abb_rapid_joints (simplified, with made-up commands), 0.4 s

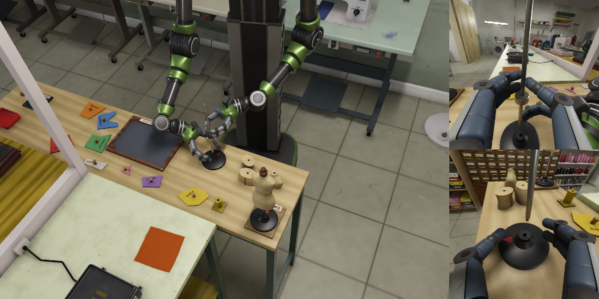R joints 9 10 52 59 -100 -27, 492 -67 47, 42 83 -37, 91 -40 14, 60, tips 0 -39 146, 12 38 147, -12 38 147. L joints -29 -13 87 113 -35 -29, 496 -55 184, 93 -36 -1, -36 -93 -3, 2, tips 0 8 145, 12 -11 146, -12 -11 146. Torso joints 816. Base. Camera 1456 347 1338, -59 -22 -78, -25 96 -8
T_ROB_R: MoveAbsJ [8.7,9.9,51.9,58.5,-99.6,-27.5], v10, fine, tool0;
T_ROB_R: g_MoveTo 59.9;
T_ROB_R: Set_thumb [0.0,-39.4,145.6];
T_ROB_R: Set_index [11.5,37.6,146.8];
T_ROB_R: Set_middle [-11.5,37.6,146.8];
T_ROB_L: MoveAbsJ [-29.3,-13.5,86.6,112.8,-34.8,-28.7], v10, fine, tool0;
T_ROB_L: g_MoveTo 2.5;
T_ROB_L: Set_thumb [0.0,8.4,145.0];
T_ROB_L: Set_index [11.5,-11.3,146.4];
T_ROB_L: Set_middle [-11.5,-11.0,146.4];
Set_torso [816.1];
Set_base [0.0,0.0,0.0];

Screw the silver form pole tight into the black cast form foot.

T_ROB_R: MoveAbsJ [8.7,9.8,52.1,58.5,-99.6,-27.4], v10, fine, tool0;
T_ROB_R: g_MoveTo 60.0;
T_ROB_R: Set_thumb [0.0,-39.5,145.4];
T_ROB_R: Set_index [11.5,37.6,146.2];
T_ROB_R: Set_middle [-11.5,37.6,146.2];
T_ROB_L: MoveAbsJ [-29.7,-12.5,81.6,117.9,-36.6,-35.2], v60, fine, tool0;
T_ROB_L: g_MoveTo 0.0;
T_ROB_L: Set_thumb [0.0,-1.5,140.8];
T_ROB_L: Set_index [11.5,-2.7,143.0];
T_ROB_L: Set_middle [-11.5,-2.9,143.4];
Set_base [-0.1,-0.1,0.0];
